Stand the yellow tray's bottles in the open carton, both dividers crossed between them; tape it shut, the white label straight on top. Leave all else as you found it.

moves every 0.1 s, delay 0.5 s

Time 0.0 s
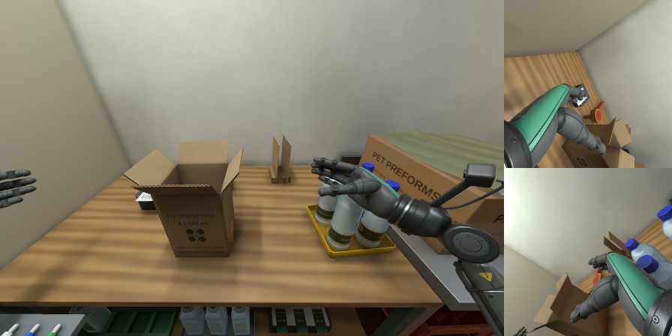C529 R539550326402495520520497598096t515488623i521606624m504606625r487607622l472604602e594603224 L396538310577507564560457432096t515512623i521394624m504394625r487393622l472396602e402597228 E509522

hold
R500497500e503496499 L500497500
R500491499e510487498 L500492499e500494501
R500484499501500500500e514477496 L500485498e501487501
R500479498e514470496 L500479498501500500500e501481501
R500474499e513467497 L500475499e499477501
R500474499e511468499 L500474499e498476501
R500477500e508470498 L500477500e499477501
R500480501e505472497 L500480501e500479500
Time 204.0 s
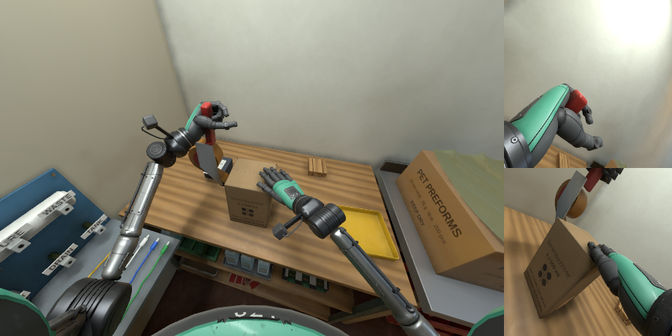C543 R521618334482591538460458582028t556604574i527642598m505653602r482645598l460623585e590602230 L491553362599489511514533407021t514501624i519468605m506462566r490467564l480468562e431600259 E501543

Ri502495505 L507498498i500501498e501500500
Ri502493507 Lt500498500m499497498e501501499
Ri502494506 Li500501499m500498497
Ri502495505m499498502 Lm501498496
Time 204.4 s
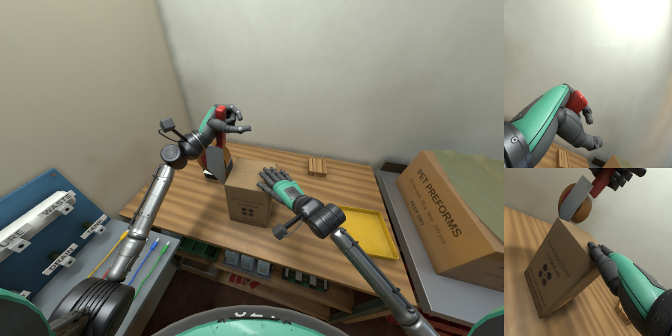C543 R521618334482591538460458581028t556604574i527642598m504653603r482645598l460623585e590602229 L500555360599492511513534407021t514502624i519468605m506462566r490467564l480468561e432601259 E501543

Rm500498502 L503499499m502499495
Ri503495504 L506499498
Ri503497503 L509495497499500499500
Ri503497502 L510489497500500500500
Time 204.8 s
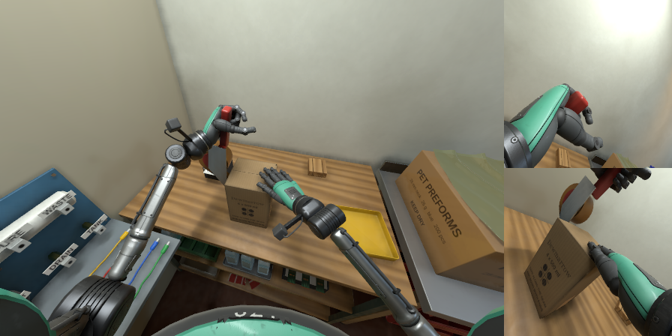C543 R521618334481591538460458581028t556604574i527642599m504653603r482645598l460623585e590602229 L503555359599494511512535407021t514502624i519469603m504462568r490467564l480468562e432601259 E501543

L510483497500500501500i499502498m500498497
Ri502497503 L511482497500500501500i499503496
Ri502496504m500498502 L511481497500500501500i499504495m500498496
L510481497500499501500i499503496
Ri501497504 L510482497499499501500i499501499m501499495
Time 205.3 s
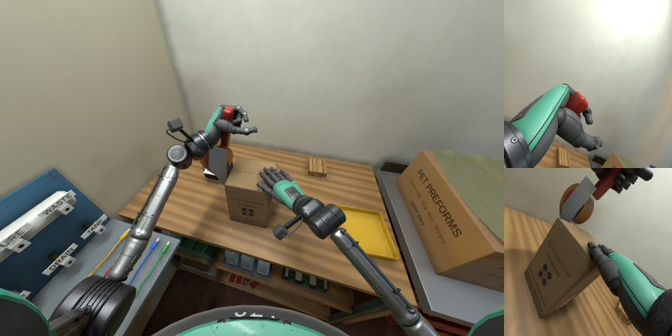C543 R521618334482591538460458582028t556604574i527642598m504653602r482645598l460623585e590602229 L504555359599495511512535407020t514501624i519469604m506463567r490468564l480468562e432601259 E501543

Ri501496504 L511483497499500501500m501499494
Ri501497504 L511482497500500502500
Ri501497503 L513484497500499503500
L513487497501499504500
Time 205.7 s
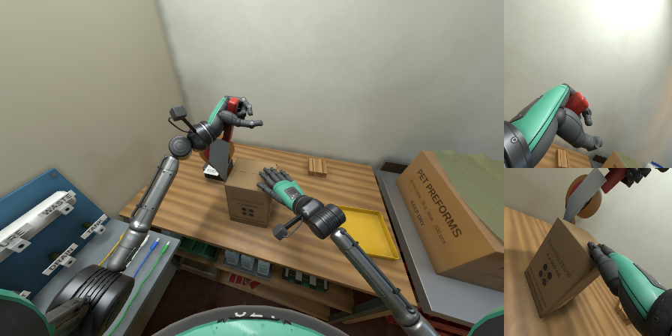C543 R521618334482591538460458582029t556604574i527643597m504653602r482645597l460623585e590602229 L508548358599499510510537408019t514501624i518472600m505463568r490468564l480468562e431598264 E501543

L512490497501500505500
L511495497501500505500
Ri501498503 L512502497501500506500
Rr501497503 L513508497501499507500
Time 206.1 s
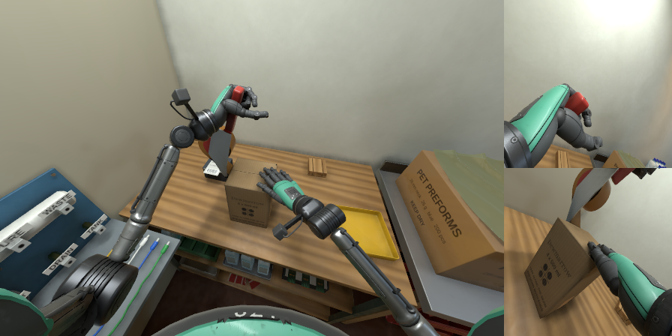C543 R521618334482591538460458582029t556604574i527643597m504653602r482645597l460623585e590602229 L511542357599505510508538408018t514501624i517473599m505463567r490468564l480468562e432596268 E501543

Rm501498503 L516513496501499507500
Ri500498502r500498501 L521516495501500508500m499497498
Ri500499501r500501498 L524516495501500508500m499497499e502499502
R502499500i500498502r500501499 L526515495501500506500m499496499e501498503
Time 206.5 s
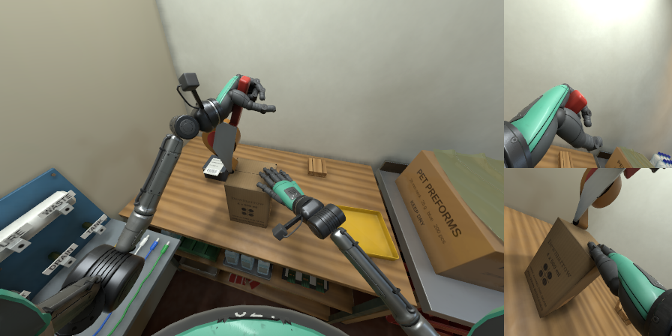C543 R521618334482591538460458581029t556604574i527643597m504653602r482645597l460623585e590602229 L516538356599512510505541409018t514501624i517473599m506463566r490467564l480468562e434594271 E501543

R505492499i500499501r500500499 L526512495501500504500e506499503
R516488496r500500501 L528510494500500503500m500498497e508499504
R534489491i499500499m499500500 L530508493500500502500m501499495e507497506
R549494487i499501498m499501498 L531506493500500501500e505495507
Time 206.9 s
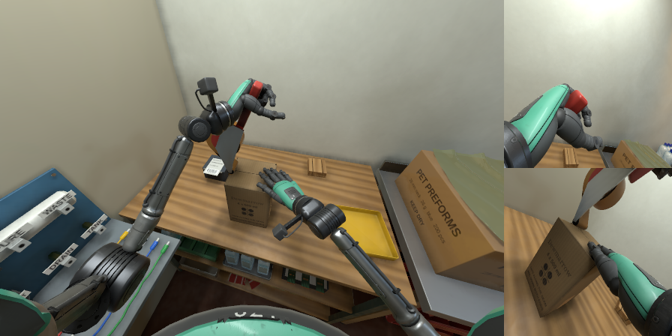C543 R521618334482591538460458581029t556604574i528643598m504654602r483644598l460623585e590602230 L523542355597522511501543410019t514501624i517472599m506462566r491467564l480468562e437595273 E501543

R554497487500501500500r500500499 L531506493500499501500e506494508
R553500492501502500500m500501498r500499500 L531507493500499501500e507494508
R551506500503505501500 L529507493500500501500e513498505
R550512508504507501500r500499500 L528506493500500501500e520502501
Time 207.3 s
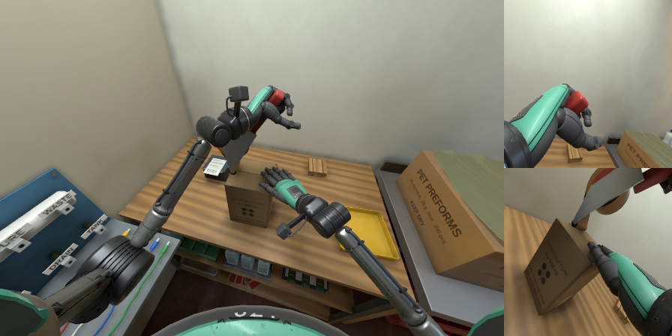C543 R525616333482591537460459582028t556604574i528642599m505652604r482645597l460623585e593600229 L534547352594531512496545411019t514501624i517472599m505461568r490467564l480468562e439593275 E501543

R549516513505509501500r500499500 L529507493500500501500e524504497
R549517516505509501500r500503496 L530506494500500500500e525504496
R549518517505510501500 L530507493500500501500e525503496
R549518517506510501500 L530507493500500501500e524503495
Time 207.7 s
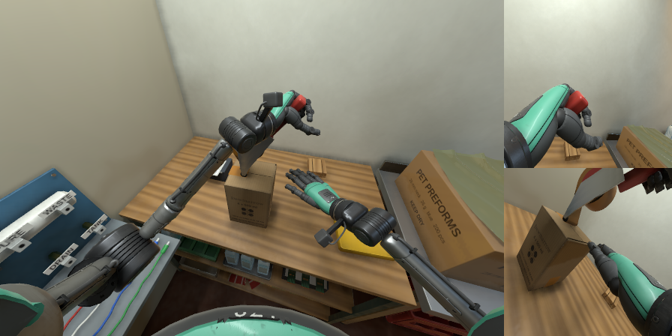C543 R545615328482591538461458582028t556604574i527643597m504653602r483644599l460623585e610587220 L546550349592537513494546411019t514501624i517472599m505462567r490467564l480468562e440589280 E501543

R548518517506510501500r499504495 L529506493500500500500e520498499
R547518517506510501500 L528507494501500501500e514493504
R547518518506510501500 L527509494501500503500e511491507
R538515514504508501500 L525508494501499504500e510489509
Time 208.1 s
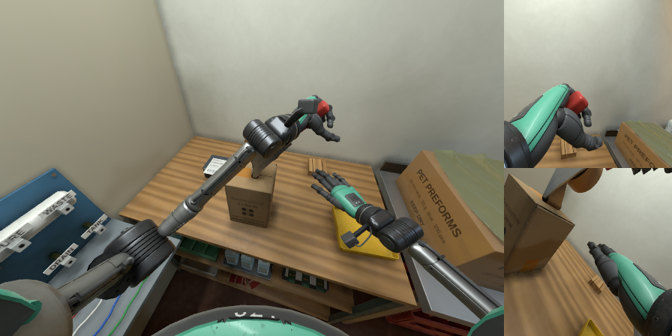C543 R567620333485588546471452583029t556604574i527643597m504653602r483640604l460623585e614582214 L559552345590541513491546412019t514501624i517472599m505462567r490467564l480468562e450589281 E501543

R520508507502505501500 L521508494501499504500e507488509
L518510494501500505500e504487510
L516516494502500508500m500498497e502484512
L513522494503500511500e501481514
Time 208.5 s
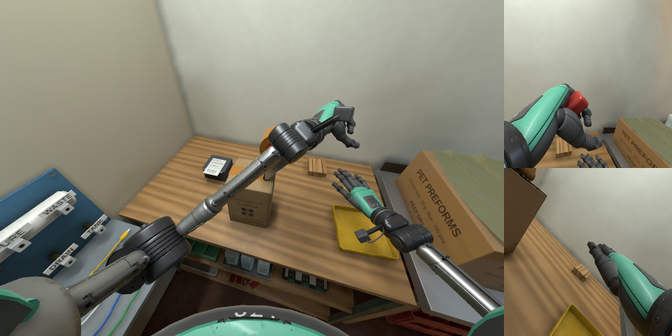C543 R585627340490584554483445582029t556604574i527643597m504653602r483642602l460623585e613583215 L569554343589545513489547412019t514501624i517472599m505462567r490467564l480468562e458586283 E501543

L510522496503500511500m499498497e500481514
L506520498503500511500e499480514
R500500500 L503518499503500512500m499498496e498479514
L501513500502500511500e499478513
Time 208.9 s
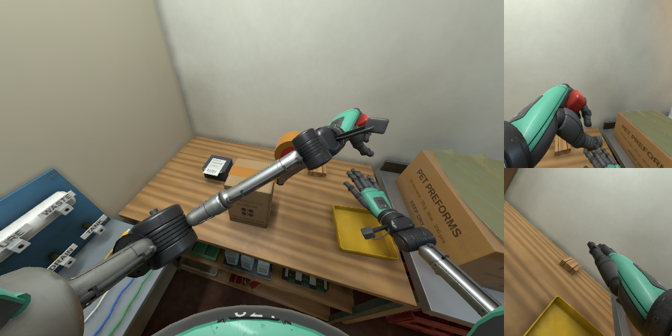C543 R598632345493581559492441580029t556604574i527643597m504653602r482642602l460623585e611585217 L580560339584552514485547413019t514501624i517472599m506462566r491467565l480468563e461581287 E501543

L500510500502500510500e500481510
L499507499502500509500e500484508
Le500490505
hold
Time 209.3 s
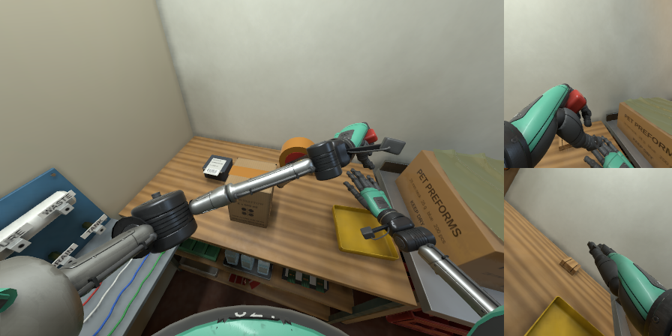C543 R598632345494581559492441580029t556604574i527643597m504653602r482642602l460623585e611585217 L585570338577562516479548415019t514501624i517472599m505462566r491467565l480468563e461574292 E501543

L498499501500500503500
hold
hold
hold
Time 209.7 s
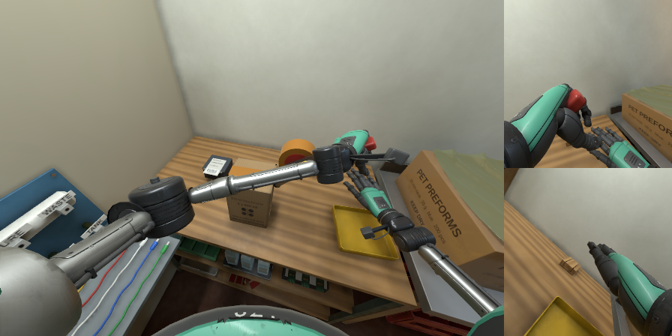C543 R598632345494581559492441580029t556604574i527643597m504653602r482642602l460623585e611585217 L586576338570569518474548416019t514501624i517472599m505461566r491467565l480468563e461568295 E501543

hold
R499499500
hold
hold
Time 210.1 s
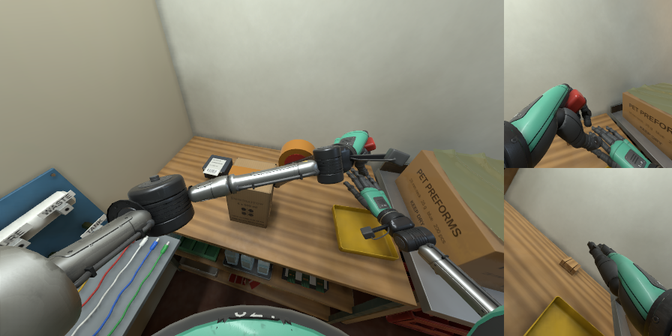C543 R598632345494581559492441580029t556604574i527643597m504653602r482642602l460623585e611585217 L585576338570570518474548416019t514501624i517472599m505461566r491467565l480468564e461568295 E501543

hold
L498499499501500505500e499490505
L497501499501500506500e498486507
L497506500m501498497e498486507
L498513500e498487506
L498517501501500504500m501498496e499488505
L498517501e500493503
L498518500501500505500m499499495e501499500
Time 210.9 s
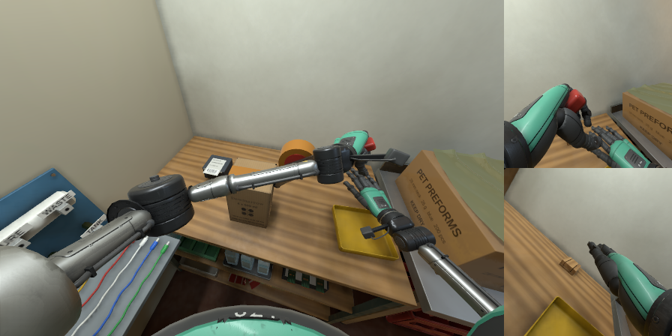C543 R597632345494581559492441580029t556604574i527643597m504653602r482642602l460623585e611585217 L585576338569570518474548416019t514501624i517472599m505461566r491467565l480468564e461567296 E501543

L498519500m499499494e500503498
L498518500e502503498
L499516500e502503498
L502508499499500498500e502506497
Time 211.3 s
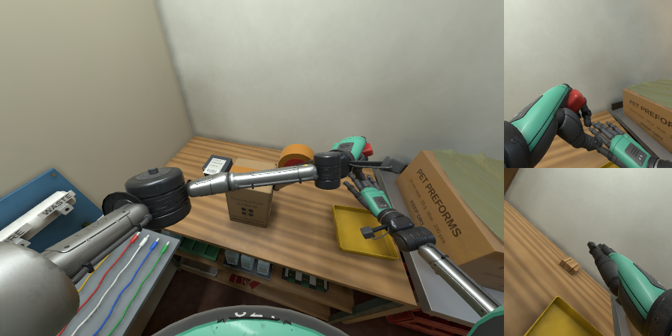C543 R597632345494581559492441580029t556604574i527643597m504653602r482642602l460623585e611585217 L585581338568571518473548416019t514501624i517472599m506461566r491467565l480468564e460564297 E501543

L506496498498501493500e503503498
L511483497498501491500e506495501
L515474496498500492500m500497498e510491502
L516472495498500493500m500497499e511487504
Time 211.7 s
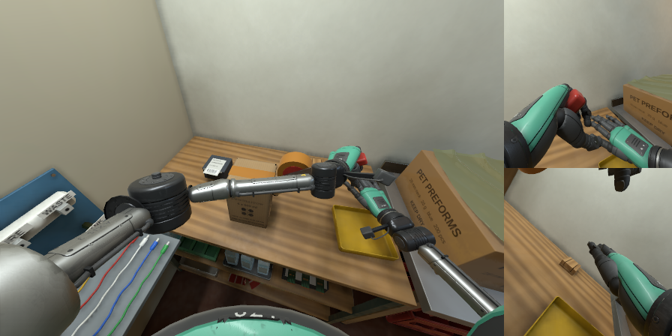C543 R597632345494581559492441580029t556604574i527643597m504653602r482642602l460623585e611585217 L585589338567572519472548417019t514501624i517472599m506462566r491467566l480468564e461567296 E501543

L516473496499500493500e511485505
L514473497499500493500m500497498e511483506
L513474499498500493500m500498497e510485504
L512474499498500493500m500498496e510486503
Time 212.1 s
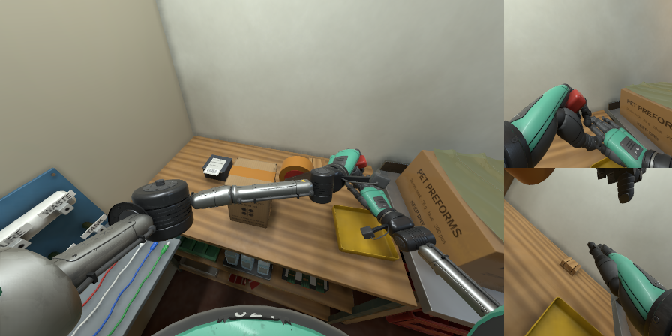C543 R598632345494581559492441580029t556604574i527643597m504653602r482642602l460623585e611585217 L589588337575564516477548415019t514501624i517472599m505462565r491467564l480468563e462570294 E501543

L511476498498500493500e509487502
L507485498499500496500e506491502
Le502494502
Le500496502
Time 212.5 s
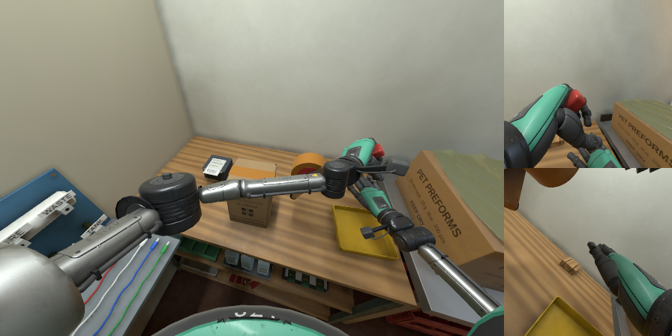C543 R597632345494581559492441580029t556604574i527643597m504653602r482642602l460623585e611585217 L595577336583554515484548414019t514501624i517472599m505461567r491467564l480468563e466565295 E501543

Le500495502
hold
Rr500504495
Rt514491503i499499502m500499501
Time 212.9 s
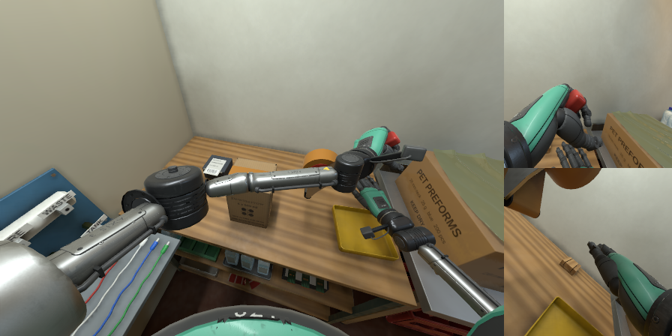C543 R597632345494581559492441580029t556604574i527643597m504653602r482642602l460623585e611585217 L600568335589544513489547412019t514501624i517472599m505461566r491467564l480468563e470562296 E501543

Rt529463517i497494505m500494504r501502497l501500500
Rt523429533i496490508m500487506r502496502l503501499
Rt489403538i496489508m500482505r504487507l506502499
Rt444398521i497493505m500484502r504489505l508502499
Rt439429504m500491500r503497499l506501499
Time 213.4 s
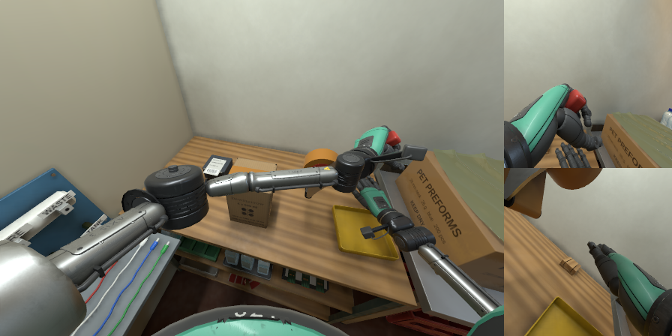C543 R597632345494581559492441580029t556604574i527643597m504653602r482642601l460623585e611585217 L600568335589544513490547412019t514501624i517472599m505461566r491467564l480468563e470562296 E501543

Rr501500497
Rt480483490r500499498
hold
Rt495499498i500496503m500497502r500496503l502498503 L498497499500500502500
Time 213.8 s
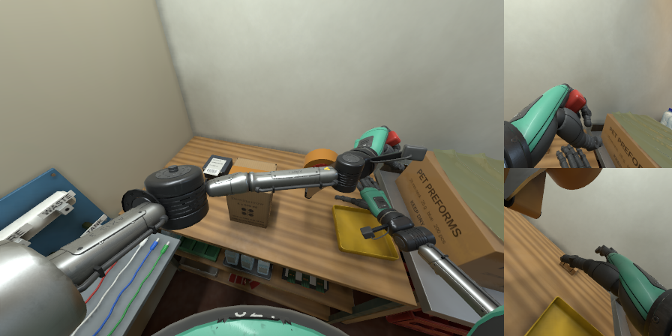C543 R597632345494581559492441580082t581540606i523634604m504639608r485637605l463624584e611585217 L600568335589544513490547412019t514501624i517472599m505461566r491467564l480468563e470562296 E501543

Rt498504503i500494505m500494504r500495505l502495505 L488487493494500500500e486488509
Rt499504504i500494505m500495505r500496504 L476475485487500497500e473480515
Rt500503503i500495504m500495504r500495504 L468469481484500495500e467479515
Rt500502502i500496503m500496504r500495504 L466468481483499495500e467486510
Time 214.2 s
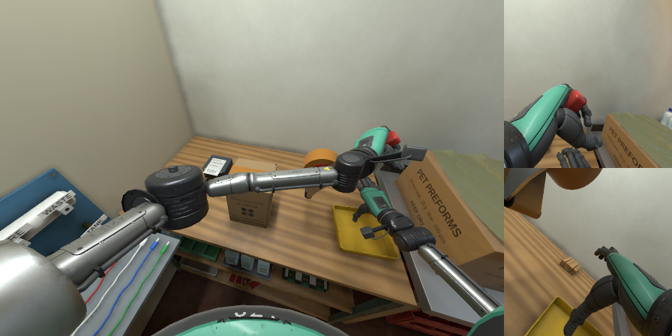C543 R597632345494581559492441580096t520468612i521630607m504630608r488631604l469623586e611585217 L600568335589544513490547412019t514501624i517472599m505461566r491467564l480468563e470562296 E501543

Rt500503502 L467469482482499495500e470490507
L469470481482499495500e471491505
Rt500503502i500497502m500498501 L469470482483499494500e472492504
Rt500499500i500500501m500499500l500501500 L468469484483499494500m500498497e474494502
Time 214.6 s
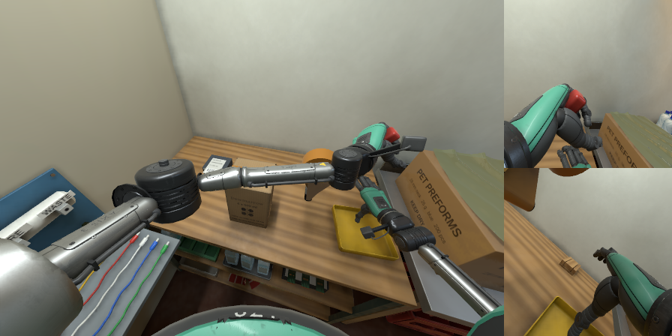C543 R597632345494581559492441580096t515468610i521626610m504627611r488627608l471619590e611585217 L597564333590543510491542410019t514501624i517472599m505461566r491467564l480468563e464559298 E501543

Rt500501501i500499501 L468471486483500494500e474495501
Rt500500499i500501500 L468470487483500493500m500498496
Rl500499501 L468472490483501493500i499502498
R498498500i500500499 L469473493482502493500i498503496m500499495
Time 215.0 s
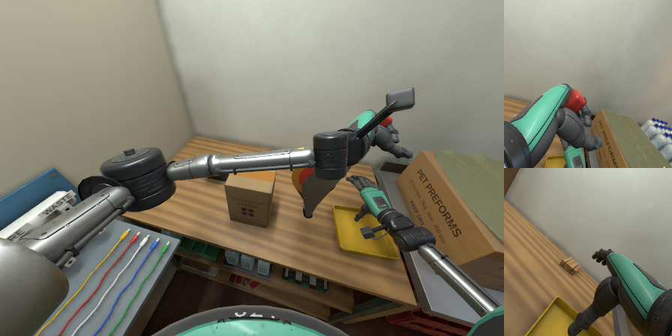C543 R598632345494581559492441580096t515471613i521621614m504622616r488622612l471618591e611585217 L582550324594533501496515401019t513501624i517472599m505461566r490467564l480467563e452556301 E501543

R486487503496497503500 L470474498483502492500i498503495
R472474506491495508500 L471476502483503492500
R464466508489494510500 L472480507483504491500
R463465508489494511500 L472484511484504491500e475504492
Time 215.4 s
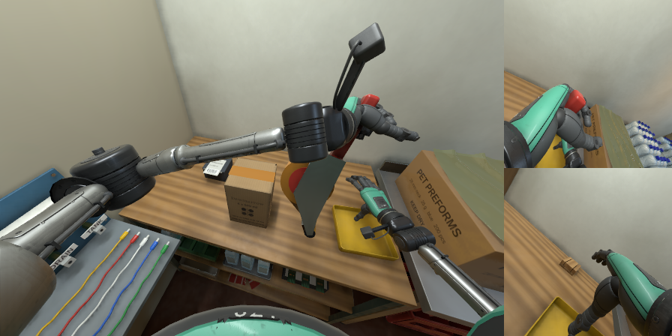C543 R597632345494581559492441580096t515473615i521620615m504621616r488622612l471619591e611585217 L569537318598521495497492400019t513501623i517472599m505461566r490467564l480467563e441556301 E501543

R462465507491494512500 L472488515485504490500m500497498e474506490
R464467505492494512500 L473491518486503491500e476505490
R477479503495495508500 L482495513490502494500m501497499e485504493
R492491501 Li499501498m501497498e494500498
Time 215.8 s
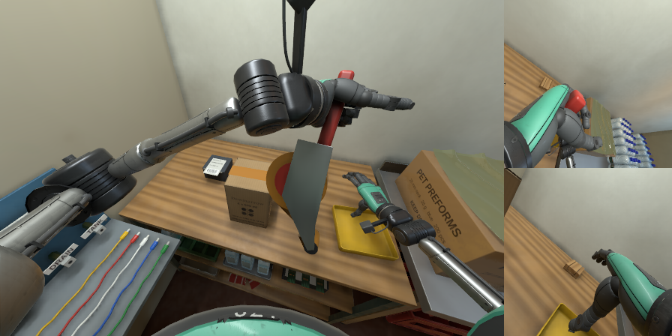C543 R591627346487584553492446584096t516477616i521620614m504621616r488622612l471618591e614582220 L556526317599507489491469405018t513501623i515475595m505462565r490467564l480467562e432557299 E501543

Li498502497
Li498502496m501498496
L501499499498500501500
hold
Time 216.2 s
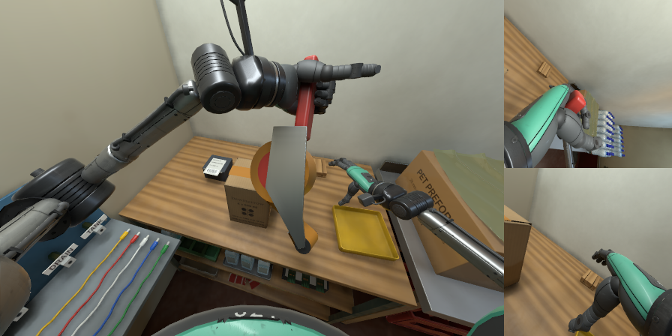C543 R575613348470587539492457590096t516477616i521620614m504621616r488622612l471618591e621575228 L544521322598488484480452415018t513501623i515476594m505461566r490467564l480467562e422560295 E501543

R500501499501498500500 L494494503499500502500
R502502497503491499500 L483483508500502505500
R509504495504488498500 L475475511501504507500m498498497
R518505496503491497500e516460509 L474482510503505505500m498498496e483484497
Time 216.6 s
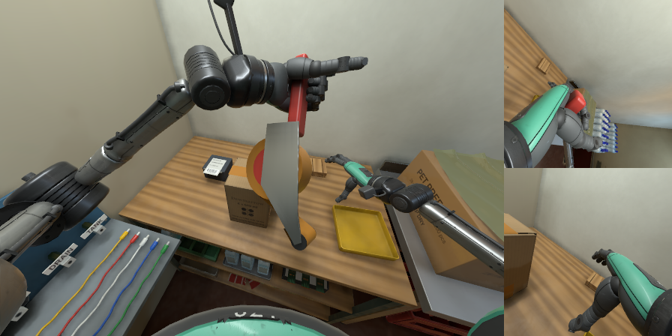C543 R573610348466587537491458590096t516477616i521620614m504621616r488622612l471618591e622573230 L543520324597485484478450416018t513501623i514477592m506460566r490467564l480467562e420560294 E501543

R518504497503494498500e501496496 L477496509505506503500m497498495e481497492
R510502496503493499500e493521489 L479503508506506501500m498499495e484504489
R508502495503492499500e489527488 L479504507506506501500m500499494e487507490
R512503495504489499500e485531490 L478507510509506501500m502499494r500499498e489511489
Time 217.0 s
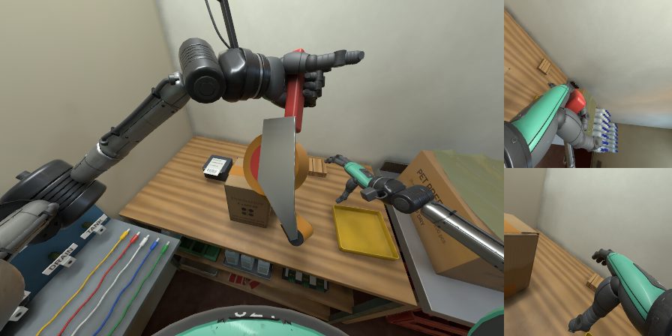C543 R573611348465586537489457590096t516477616i521620614m504621616r488622612l471618591e625568231 L541518325598485484478449417017t513501623i513477590m506461566r490467564l480467562e419558294 E501543

R517506494505486498500e483533493 L477511514513507500500e491515488
R519507493506485498500 L481511516517506499500e495517490
R519507493506484497500 L487509516518504499500e502516494
R519506493506484497500 L496505515519501499500e507514498
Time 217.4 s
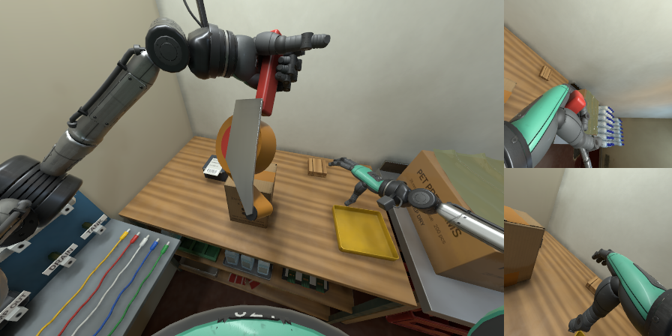C543 R579613346463586536475453585096t516477616i521620614m504621616r488622612l471618591e627562231 L530514329596491474473455415017t513501623i513478590m504461566r490467564l480467562e412555291 E501543

R519506493506484497500 L502503514519499499500e510511501
R519507493505484497500 L508501513519497499500e512509503
R518507493505484497500 L511498513518496499500e513506505
R518506493506484498500 L514497513518495499500e514504506
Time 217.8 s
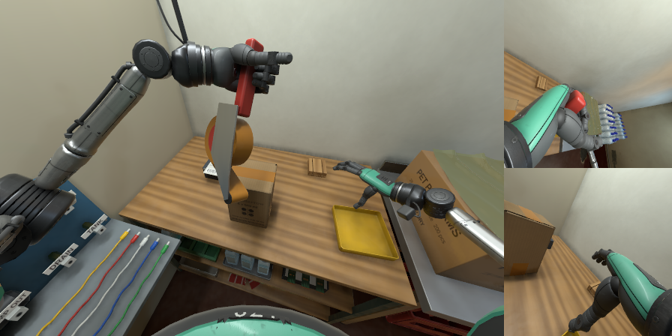C543 R585615344458584535459448575096t516477616i521620614m504621616r488622612l471618591e621575228 L520518335594494465465472411017t513501623i513478590m505461565r491467563l480467562e409562287 E501543

R518507493505484498500 L517496513518494499500e515504506
R513504495504489498500 L519495513518493500500e516503507
L520496512518492500500e516502507
L521496511518491500500e516501507
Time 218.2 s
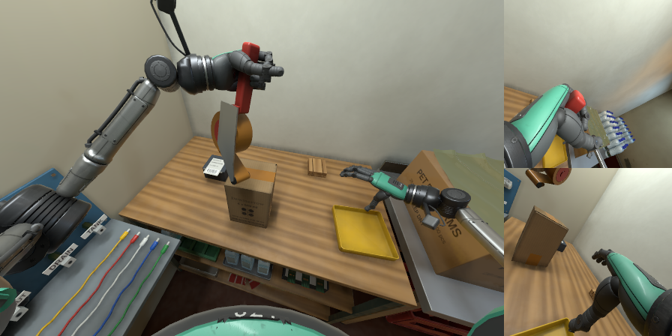C543 R593618341454583532441444558096t516477616i521620614m504621616r488622612l471618591e618579234 L520520341594500465465499406017t514501623i513478590m505461565r491467563l480467562e413567287 E501543

L522496510517491500500e517500506
R500499499 L524498510517490501500e519500506
L526501509517489503500
L526509505514488506500
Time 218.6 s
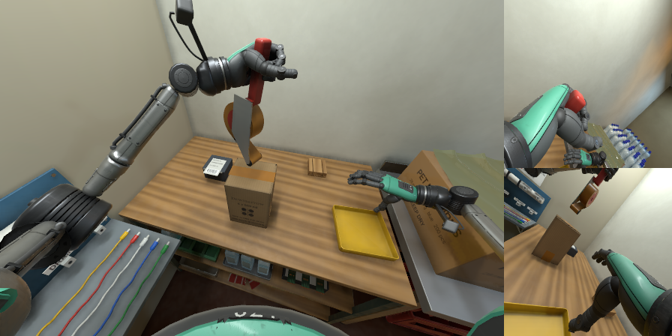C543 R600620339450582528429442540096t516477616i521620614m504621616r488622612l471618591e616579242 L527519347596505474473525407017t514501623i513478590m505461565r491467563l480467562e421570289 E501543

L526517501510487508500e537527490
L520527495503488511500e536534483
L512533489495489514500m500497498e520526483
L503535485490491516500m500497499e500514489
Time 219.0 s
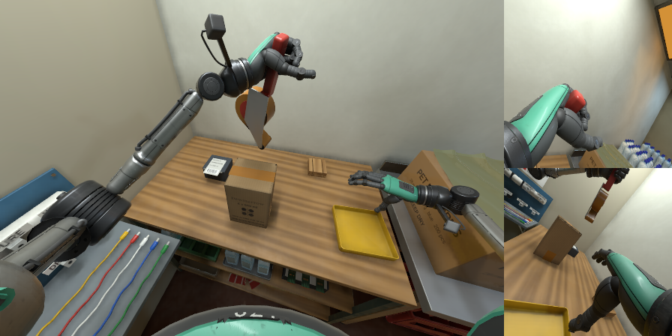C543 R600620338450582528428443539096t516477616i521620614m504621616r488622612l471618591e617579242 L537519353599509489486548413017t514501623i513478590m505461565r491467563l480467562e429571292 E501543

L499533484489494515500e487501497
L498524489491496512500e485496502
L499510496m500498496e492495503
Lm500499495e496496503
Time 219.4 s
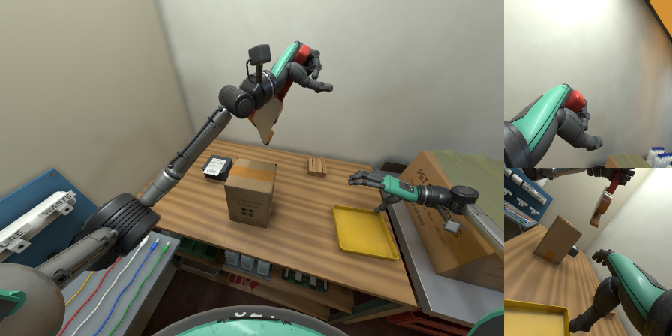C543 R600621338450582528428443540096t516477616i521620614m504621616r488622612l471618591e616579242 L547526354598518507495558419017t514501624i513478590m505461565r491467563l480467562e442579289 E501543

L501499500
hold
Lm500498497
L499500499501500503500e496498502
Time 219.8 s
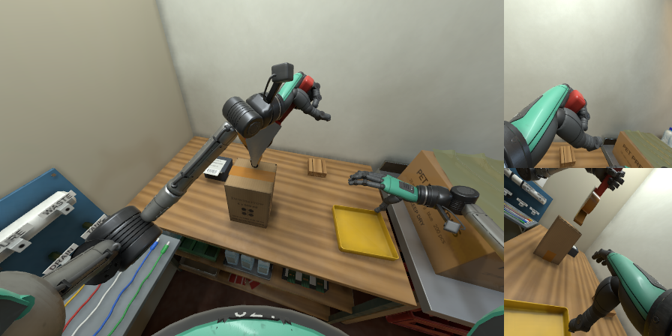C543 R600620338450582528428443540096t516477616i521620614m504621616r488622612l471618591e617579242 L548540349593536512494545411017t514501624i513478590m505460566r491467564l480467562e441583286 E501543

L500506500501497503500m500498496e495500500
L502512500501495503500e496502498
L503515500501494503500m500499495e501507495
L502515500501494503500e505510492
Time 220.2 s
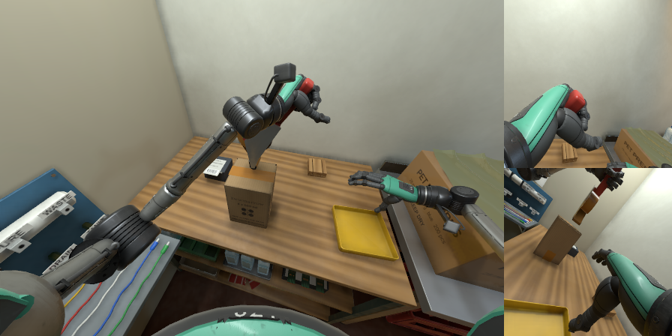C543 R600621338450582528428443540096t516477616i521620614m504621616r488622612l471618591e616579242 L548541348592537512494544410017t514501624i513478590m505461566r491467564l480467562e440583286 E501543

L502515499500494503500e507511491
L504512499500495503500e508509492
L508510498500497503500e509505496
L514508497500499503500e512503498
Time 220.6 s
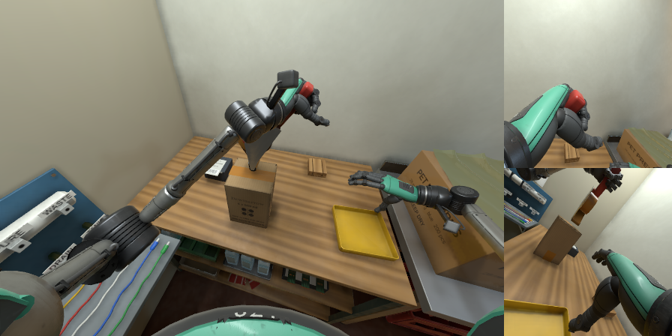C543 R600621338450582528428443540096t516477616i521620614m504621616r488622612l471618591e617579242 L548544349591538516497545411017t514501624i513478590m505461566r491467564l480467562e440583285 E501543

L522506495500500502500e517502499
L528506494500500502500e522501499
L530506493500500502500e524501498
L530506492500499502500e524501497
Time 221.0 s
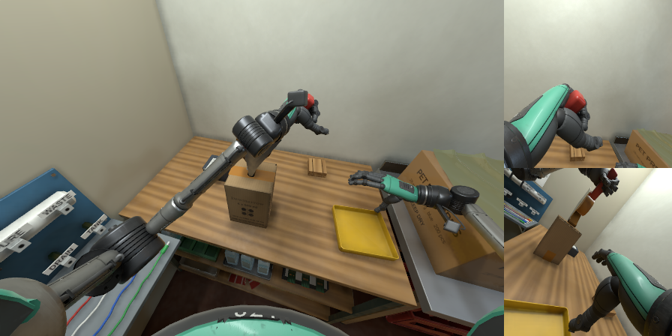C543 R600620338450582528428443540096t516477616i521620614m504621616r488622612l471618591e616579242 L549549349589540523503545411017t514501624i513478590m505461565r491467563l480467562e443588282 E501543

L529506492500499502500e519497500
L528505493501500502500e513491506
L527506493501500503500e510487510
L525507493501500504500e509486511
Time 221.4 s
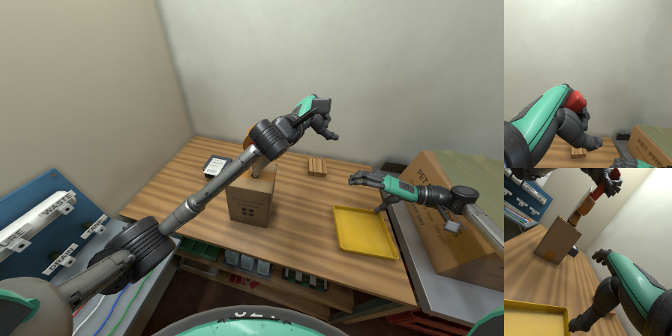C543 R600620338450582528428443540096t516477616i521620614m504621616r488622612l471618591e617579242 L556552348586544524501546411017t514501623i513478590m505461566r491467563l480467562e450587283 E501543

L522508494501500503500e508485511
L519510494502500504500e505483512
L516515494503499508500e504480514
L514520494503499511500e504477514
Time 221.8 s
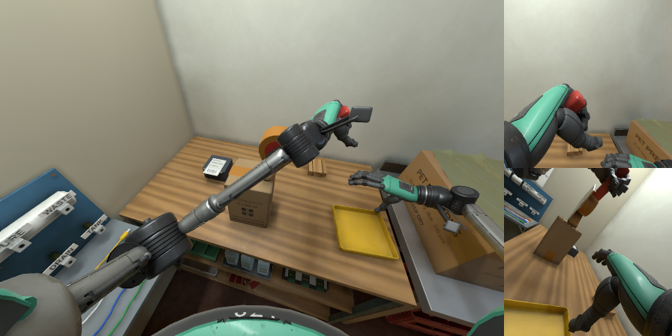C543 R600620338450582528428443540096t516477616i521620614m504621616r488622612l471618591e616579242 L570555344583549525498547412017t514501623i513478590m505461566r491467563l480467562e458585284 E501543

L511522495503500512500e504478513
L507519497502500512500e503478512
L503518499502500513500e502478512
L501514500503500513500e502477511
